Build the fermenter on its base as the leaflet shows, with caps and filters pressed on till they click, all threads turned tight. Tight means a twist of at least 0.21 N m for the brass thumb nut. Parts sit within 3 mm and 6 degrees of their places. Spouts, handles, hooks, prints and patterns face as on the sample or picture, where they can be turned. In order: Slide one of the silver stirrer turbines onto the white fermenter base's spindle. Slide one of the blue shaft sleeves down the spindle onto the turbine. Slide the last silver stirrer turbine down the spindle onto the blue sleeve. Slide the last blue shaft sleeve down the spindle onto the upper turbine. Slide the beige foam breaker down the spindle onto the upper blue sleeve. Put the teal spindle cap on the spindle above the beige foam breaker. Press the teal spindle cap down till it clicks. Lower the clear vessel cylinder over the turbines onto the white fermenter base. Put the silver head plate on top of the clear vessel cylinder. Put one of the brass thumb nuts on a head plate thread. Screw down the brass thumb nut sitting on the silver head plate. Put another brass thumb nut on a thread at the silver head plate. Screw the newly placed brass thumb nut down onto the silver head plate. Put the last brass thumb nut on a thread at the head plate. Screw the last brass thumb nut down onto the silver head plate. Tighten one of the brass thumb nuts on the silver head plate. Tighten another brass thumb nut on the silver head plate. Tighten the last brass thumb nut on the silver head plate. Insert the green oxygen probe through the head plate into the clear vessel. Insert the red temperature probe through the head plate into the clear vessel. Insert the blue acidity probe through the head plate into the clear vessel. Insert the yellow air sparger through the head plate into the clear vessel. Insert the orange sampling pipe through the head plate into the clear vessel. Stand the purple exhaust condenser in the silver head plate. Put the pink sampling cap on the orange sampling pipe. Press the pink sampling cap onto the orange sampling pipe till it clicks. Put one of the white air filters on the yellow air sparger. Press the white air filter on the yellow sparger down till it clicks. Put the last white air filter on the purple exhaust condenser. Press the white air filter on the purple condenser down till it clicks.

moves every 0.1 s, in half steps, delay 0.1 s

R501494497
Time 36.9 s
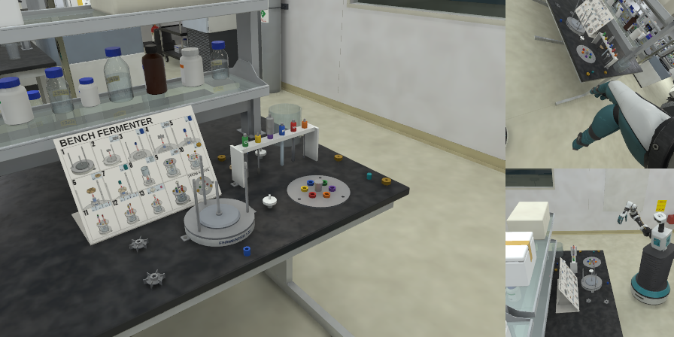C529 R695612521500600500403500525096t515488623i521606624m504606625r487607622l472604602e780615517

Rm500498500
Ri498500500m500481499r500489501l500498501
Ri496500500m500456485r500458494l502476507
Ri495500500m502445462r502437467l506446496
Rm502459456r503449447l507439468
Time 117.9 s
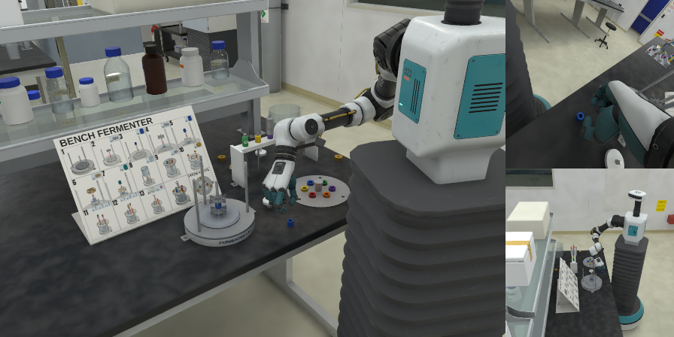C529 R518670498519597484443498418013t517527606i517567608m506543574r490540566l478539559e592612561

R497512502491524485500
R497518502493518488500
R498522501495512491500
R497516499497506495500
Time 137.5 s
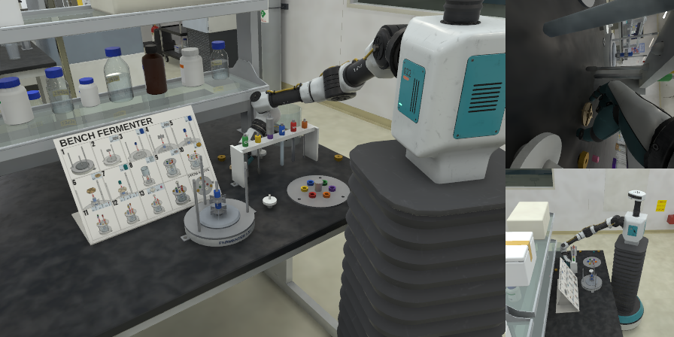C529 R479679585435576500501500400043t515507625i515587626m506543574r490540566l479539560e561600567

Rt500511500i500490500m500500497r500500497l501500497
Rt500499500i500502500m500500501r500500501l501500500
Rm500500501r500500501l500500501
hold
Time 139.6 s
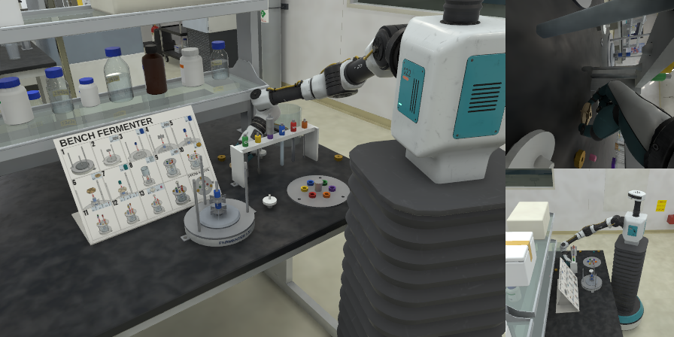C529 R478674585435576500500500400026t515517624i515574625m506543570r490540562l479539556e564596570

R451432488506508517500t501511499m500500497r500500497l500500498
R438426479504510518500m500500497r500501497l500500498
R438422463498506515500
R443422445493500511500m500500497l500501498
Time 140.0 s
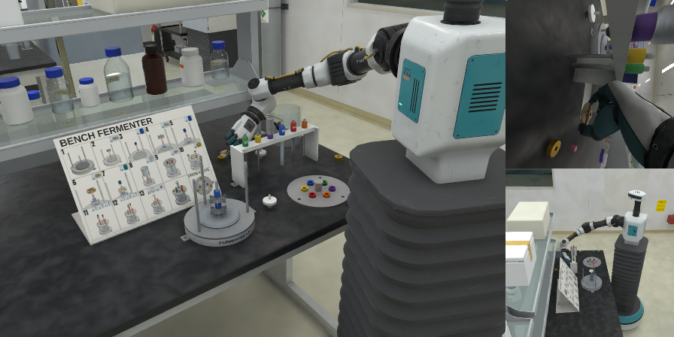C529 R468661583428569506495503400027t515517624i515574625m506544566r491540558l479539553e565588574

R464430433489490502500r499501498
R488440426489478493500
R509450427487470487500m500501499r499501499l500501499
R521456434491466485500
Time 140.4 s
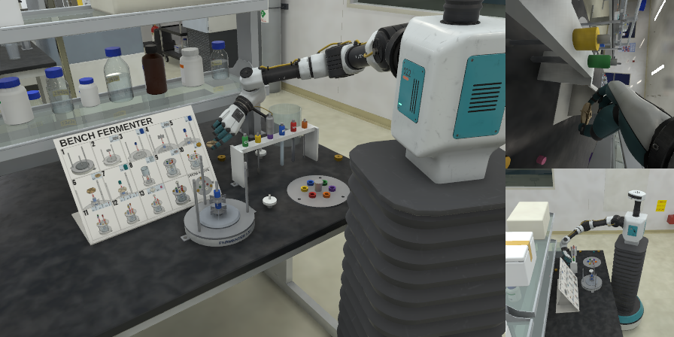C529 R462649569428569494504496400027t515517624i515574625m506544564r490541557l479540552e563585574

R526462439494464483500
R530466437497462483500m500501499r500502499l500501499
R533472431502462485500
R534480425508464486500
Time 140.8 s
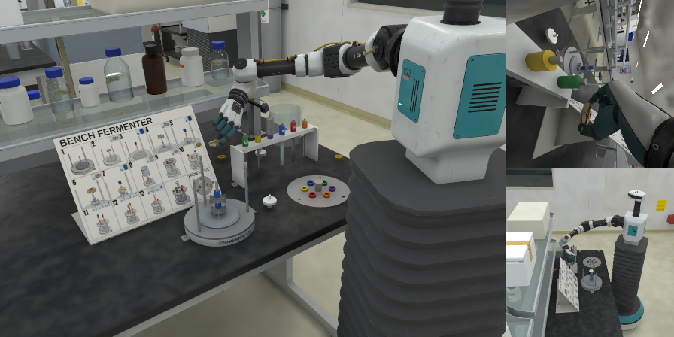C529 R467642556441576474528490405027t515517624i515574625m506545563r490543556l478542551e561586573

R539486422511464487500
R544492419512466488500
R550502413514466492500
R558512411514466492500
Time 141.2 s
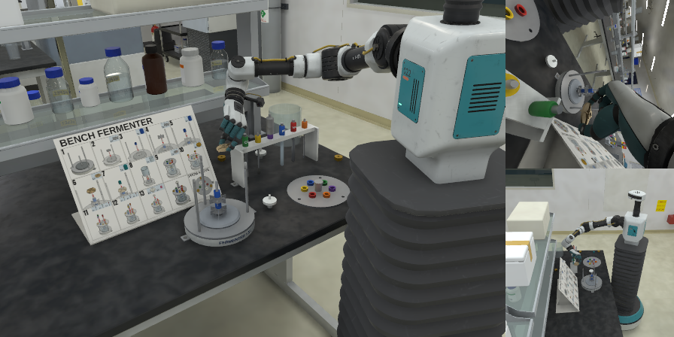C529 R476640541455583468550494413027t515517624i515574625m506545562r490543556l478542551e561588573

R566522413511466495500
R571530417508468498500
R573538423503468501500
R576546428498470504500
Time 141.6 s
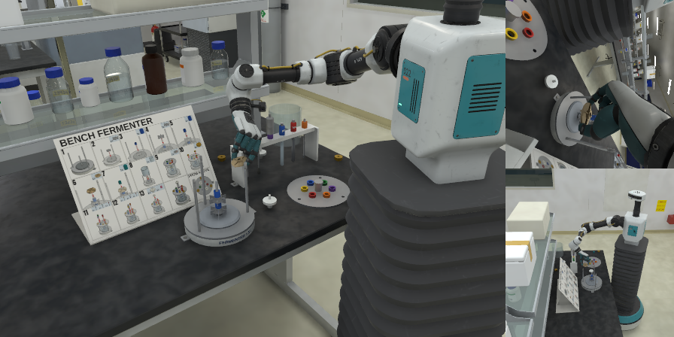C529 R489646524464587465568498427027t515517624i515574625m506545562r490543556l478542551e564593571

R575554435492470507500
R573560439488470507500
R567566441486472508500
R563568443489474509500
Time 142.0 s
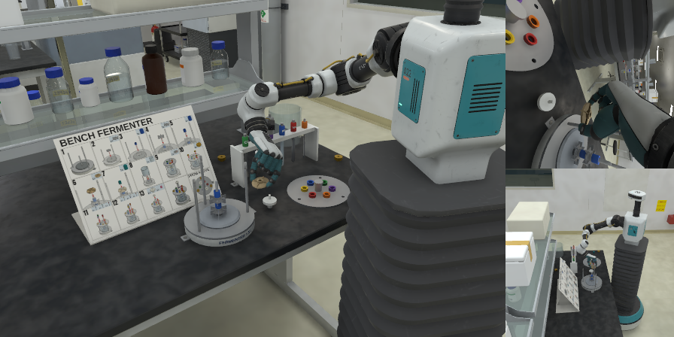C529 R502656512468584455580499440027t515517624i515574625m506545562r490543556l478542551e569599569

R555566448491476508500
R544562457491480505500
R530554468493486504500
R520542479497492502500
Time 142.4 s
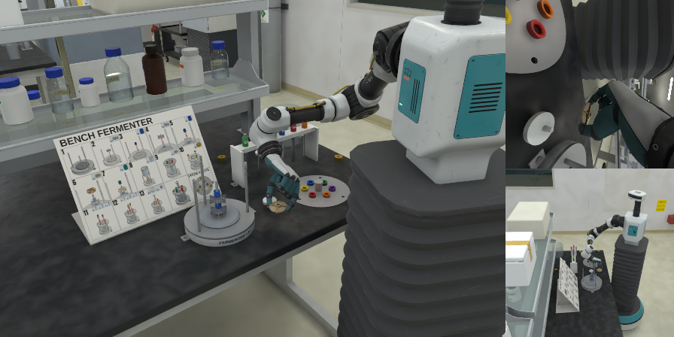C529 R514671501472577443590499456027t515517624i515574625m506545562r490543556l478542551e579618557

R511526487
R503510493500498500500
R501500497
hold
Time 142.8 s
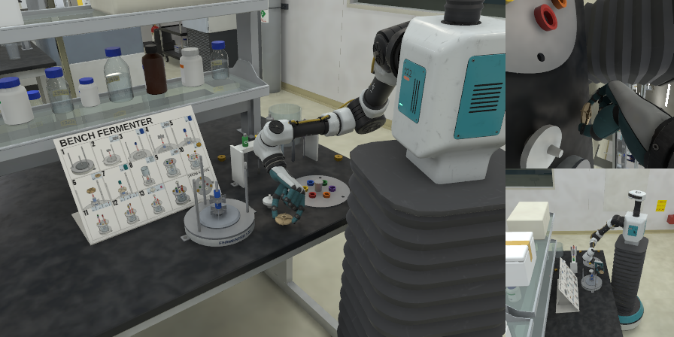C529 R516675499473576441591500458027t515517624i515574625m506545562r490543556l478542551e580621553

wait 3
R497500499
R496500500
hold
hold
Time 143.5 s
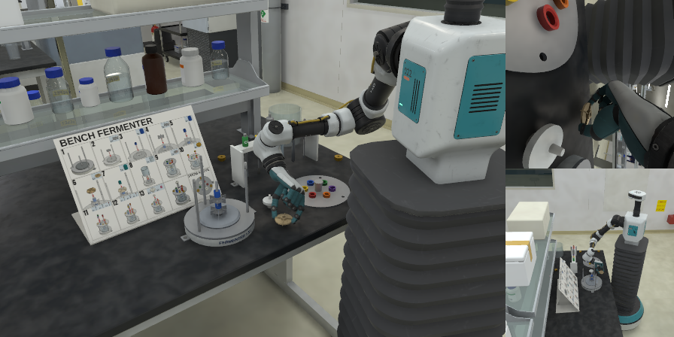C529 R516676499473576441591500458027t515517624i515574625m506545562r490543556l478542551e580621553

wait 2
R501502497
R502506499
R502510499
R501510497
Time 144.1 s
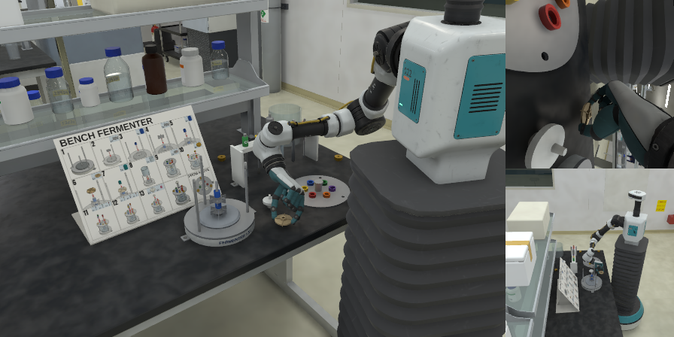C529 R516677499473576441591500458027t515517624i515574625m506545562r490543556l478542551e580622552

R501510497
R499508498
hold
R499498498
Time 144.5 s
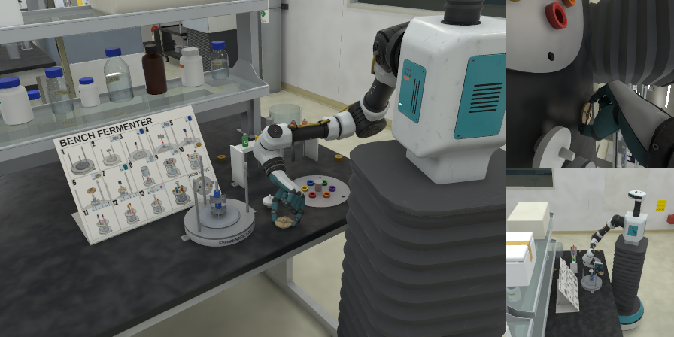C529 R516679499473576441591500458027t514517624i515574625m506545562r490543556l478542551e580623551

hold
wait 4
Rt502510499i501491499
Rt500504500i500496500
Rt500499500i500501500
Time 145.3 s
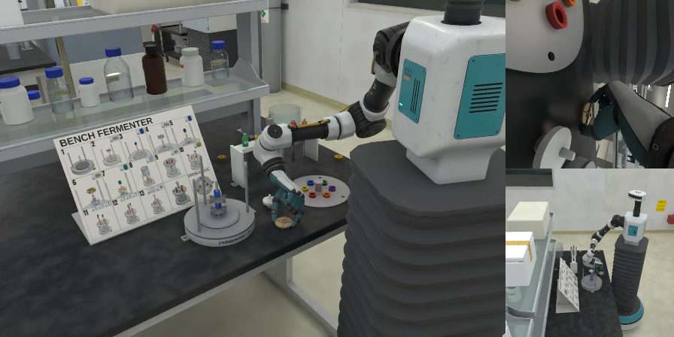C529 R516679499473576441591500458028t515517624i515574626m506545562r490543556l478542551e580623551

Rt500497500i500503500
Rt500495500i500504500
Rt500489500i500513500m500499504r500498504l500499503
Rt500492500i500510500m500498507
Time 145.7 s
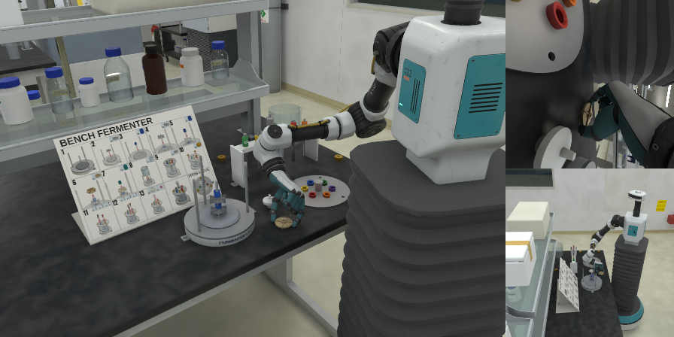C529 R516679499473576441591500458033t514513625i515578626m506545562r490543556l478542551e580623551

Rt501496500m500499508r500498507l501498506
R499496498m500499507r500500504l501499503
R501484497m500500505r500500504l500500503
R501468497r500500502l500500502
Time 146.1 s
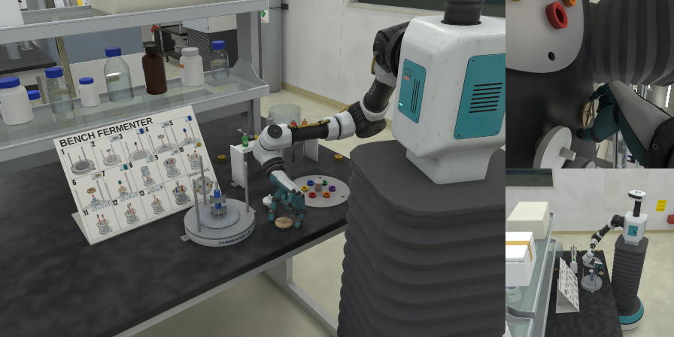C529 R516678499473576441591500458043t515507625i515587626m506543573r490541563l478540556e580623551

R501460497r500500502
R499460498m500500501r500500502
R499472498l501500501
Rr500499501
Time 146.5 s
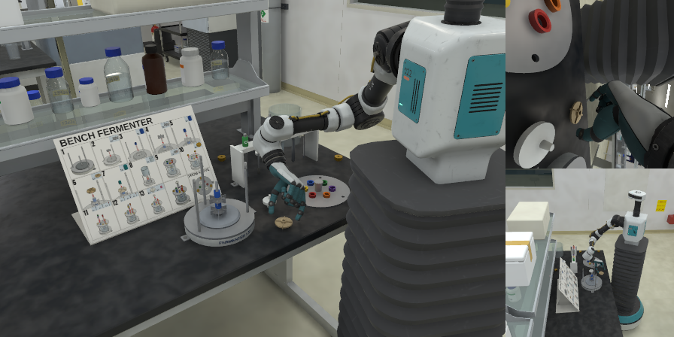C529 R516671499473577442591500458043t515507625i515587626m506543574r490541565l478540558e579618557

Rr500499501
Rl500499501
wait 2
Rt500497500i500504500
Rt499490500i500511500
Rt500484499i501516498
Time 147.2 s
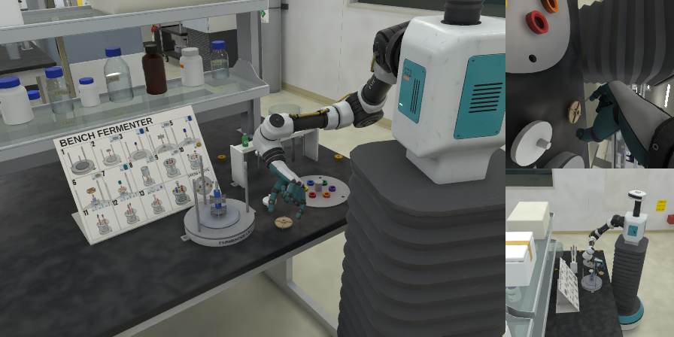C529 R516671499473576441591500458049t515503625i515592626m506543574r490540566l478539559e579618557

Rt500485498i501514498
Rt500490498
hold
Rt500498500
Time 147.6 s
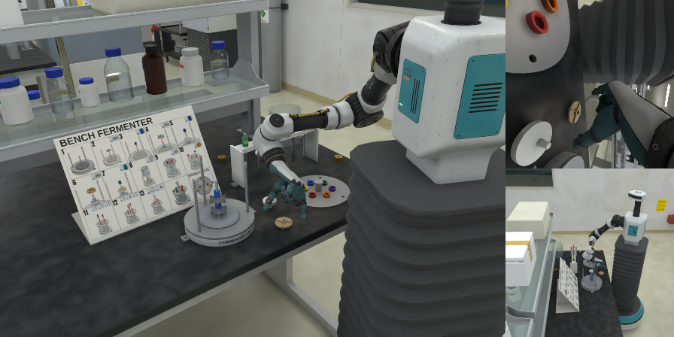C529 R516671499473576441591500458071t515488623i516606624m506543574r490540566l478539559e579618557

hold
hold
R498486497505504497500t500512502i499491502
R497476495510510494500t500513502i499489502
R498474492514516489500t500514501i500488501
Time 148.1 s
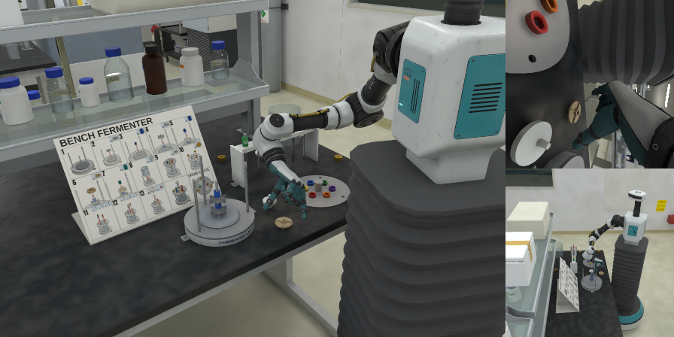C529 R516670499473577442591500457069t515489623i515604624m506543574r490540566l478539559e579617557

R498482492518518487500i500489494
R497488490519522486500i500490491
R494492490521526485500i501488483
R497498490520530483500t500499497i501489487
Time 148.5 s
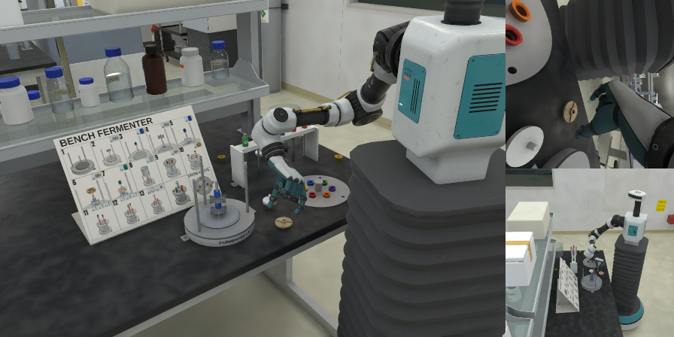C529 R515667498474586457583498444044t515505626i515584619m506543574r490540566l478539559e579618557

R497502490520530483500t500504494i501490492
R497506490520532483500t501510486i501490498
R495508491519530486500t501511484i501495500
R496512493516528488500t501510487i501495500
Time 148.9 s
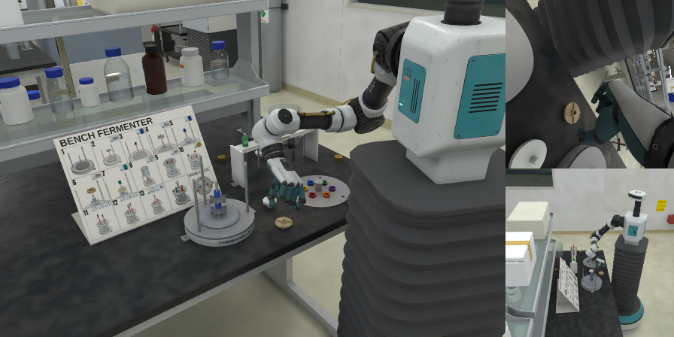C529 R515668498477594475569498428030t516512616i517570608m506543574r490540566l478539559e580623551

R496516493513524490500t500509494
R497520495509520492500t501510498
R497522495508514493500t500504500
R500516496505508497500
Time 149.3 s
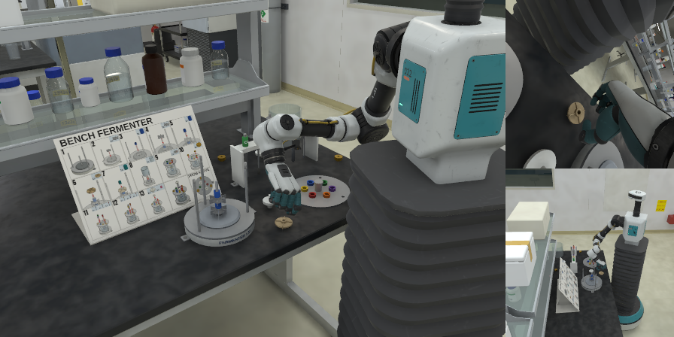C529 R514672497481597486557500418016t517524607i518567608m506543574r490540566l478539559e582628544

Rt501502500
Rt500499499i500499499
Rt500502499i500496499m500500499r500500499l501500499
Ri500499500m500501500r500500499l501500500
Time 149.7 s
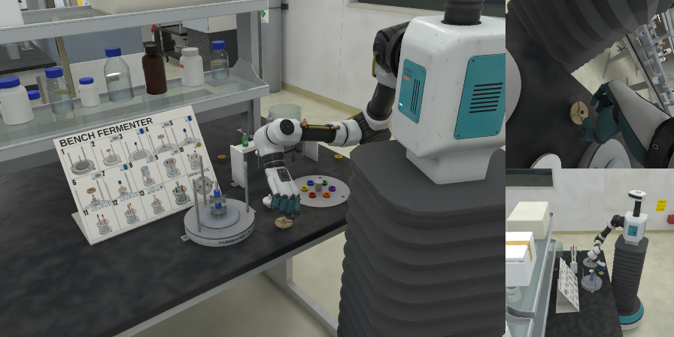C529 R514674497481597488555500416015t517524606i518567607m506543574r490540566l478539559e582629543

R499502498500498500500t500504499i500497499m500500499l500500499
R501510497500496500500t501501500i500502500m500500501r500500501l500500501
R500514496500494500500
R500516496t500500501
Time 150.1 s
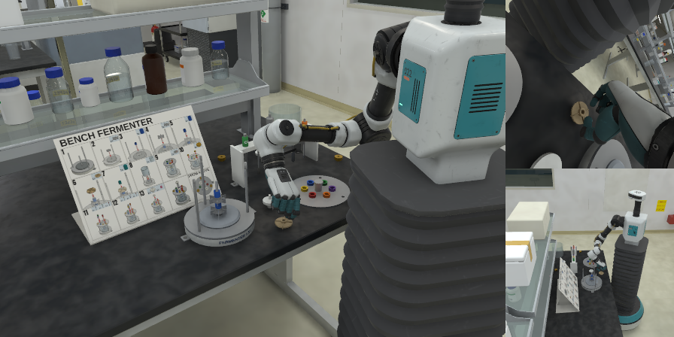C529 R514675497481597488556500417012t517527606i518566607m506543574r490540566l479539559e582630541

R499516498500496500500
R499516498
R499512498
hold
